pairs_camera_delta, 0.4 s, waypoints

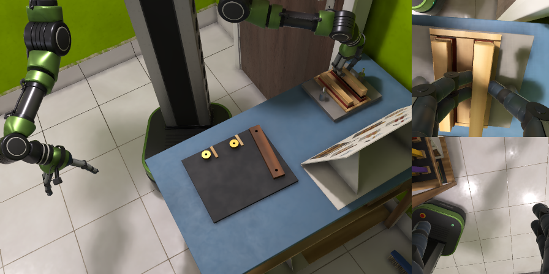R -420 133 1165, 11 58 81, -91 38 -15, 126, tips 0 -75 146, 12 74 147, -12 74 147. L 509 -246 1367, 8 59 81, 90 -39 20, 15, tips 0 16 145, 12 -16 146, -12 -16 146. Base. Camera 1122, -11 -56 -82

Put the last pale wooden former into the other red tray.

R: position x=+0 y=+0 z=+0 rotation rx=+0.0 ry=+0.1 rz=+0.0 | L: position x=+1 y=+3 z=+0 rotation rx=+0.1 ry=+0.3 rz=-0.8 grip=-15 thumb thumb_x=+0 thumb_y=-15 thumb_z=-6 index index_x=+0 index_y=+13 index_z=-5 middle middle_x=+0 middle_y=+14 middle_z=-5 | base forward=+0 left=+0 turn_left=+0.0
